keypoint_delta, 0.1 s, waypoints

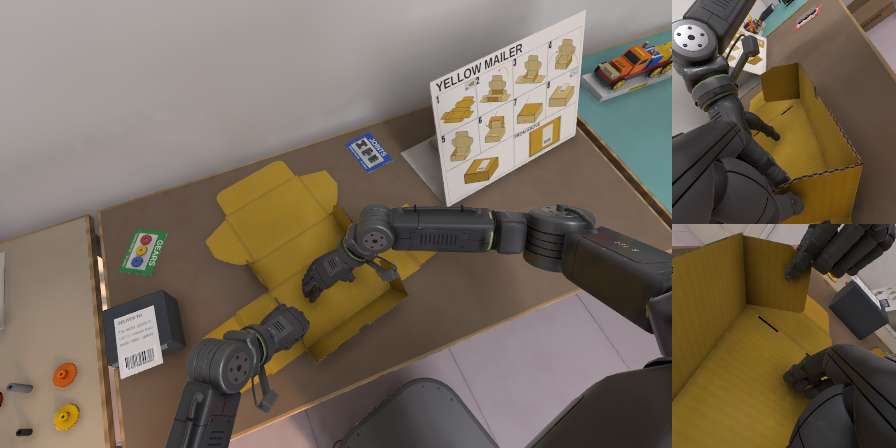R -32 780 252, -3 100 0, -90 -2 -43, 81, tips 13 -8 103, 18 87 105, 3 87 105, -10 88 102, -23 85 87. L -89 720 142, 6 100 7, -70 9 -71, 0, tips 13 -34 104, 14 -43 105, 5 -37 56, -8 -33 51, -18 -33 46. Base. Camera 793, -2 89 46, 100 3 0

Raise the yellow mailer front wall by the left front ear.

R496508500508498499507503501t500504501i500500500m499501501r500500500l500501499 L469522539525497475525497475t504471484i505526483m500500498r500500498l500500498 B500500500
